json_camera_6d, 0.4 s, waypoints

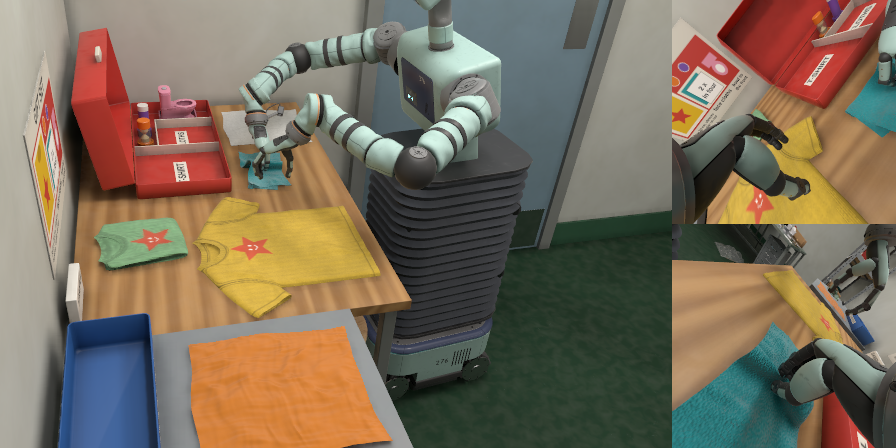R -206 -165 1829, -7 84 54, 24 54 -80, 1, tips 13 35 103, 17 48 104, 3 49 104. L -153 -125 1601, -8 84 54, 99 1 13, 54, tips 12 -6 104, 18 -73 106, 3 -73 105. Base. Camera 1671, 7 -84 -55
{"right": {"position": [-0.206, -0.165, 1.829], "rotation": [0.967, -0.073, 0.243, 0.243, 0.542, -0.804], "gripper": 0.001, "thumb": [0.013, 0.035, 0.103], "index": [0.017, 0.048, 0.104], "middle": [0.003, 0.049, 0.104]}, "left": {"position": [-0.153, -0.125, 1.601], "rotation": [-0.100, -0.550, 0.829, 0.992, 0.008, 0.126], "gripper": 0.054, "thumb": [0.012, -0.006, 0.104], "index": [0.018, -0.073, 0.106], "middle": [0.003, -0.073, 0.105]}, "base": [0.000, 0.000, 0.000]}

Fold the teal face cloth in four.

{"right": {"position": [-0.204, -0.182, 1.818], "rotation": [0.963, -0.084, 0.254, 0.258, 0.541, -0.800], "gripper": 0.000, "thumb": [0.014, 0.040, 0.100], "index": [0.017, 0.042, 0.102], "middle": [0.003, 0.048, 0.103]}, "left": {"position": [-0.153, -0.126, 1.601], "rotation": [-0.104, -0.552, 0.827, 0.992, 0.003, 0.127], "gripper": 0.054, "thumb": [0.013, -0.006, 0.104], "index": [0.018, -0.073, 0.106], "middle": [0.004, -0.073, 0.106]}, "base": [0.000, 0.000, 0.000]}
